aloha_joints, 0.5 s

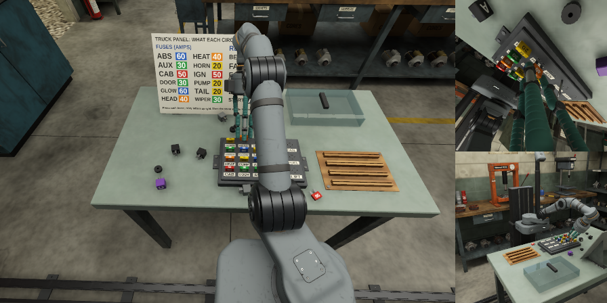R joints -27 20 52 53 -53 144 -138, 501 129 83, -60 -1 -80, 80 -3 -60, 34. Torso joints 622. Base. Head 2 54. Camera 13 171 646, 59 2 -81, 3 -100 0
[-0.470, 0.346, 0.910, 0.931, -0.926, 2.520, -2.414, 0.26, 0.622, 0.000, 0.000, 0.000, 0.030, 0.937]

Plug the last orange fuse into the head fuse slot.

[-0.539, 0.441, 0.904, 0.970, -0.852, 2.405, -2.361, 0.19, 0.622, 0.000, 0.000, 0.000, 0.028, 0.936]
